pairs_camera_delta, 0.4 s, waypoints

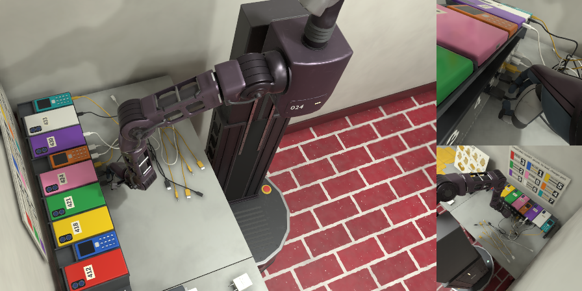R -357 120 1570, -50 59 64, -39 -81 44, 7, tips 14 26 91, 15 55 92, 5 37 59, -8 34 55, -18 34 47. Base. Camera 1450, 12 -52 -84

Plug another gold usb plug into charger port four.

position x=+48 y=-36 z=-23 grip=-1 thumb thumb_x=+0 thumb_y=+0 thumb_z=+0 index index_x=+0 index_y=-1 index_z=+0 middle middle_x=+0 middle_y=+0 middle_z=+3 ring ring_x=+0 ring_y=+0 ring_z=+1 little little_x=+1 little_y=-1 little_z=+3 | base forward=+0 left=+0 turn_left=+0.0
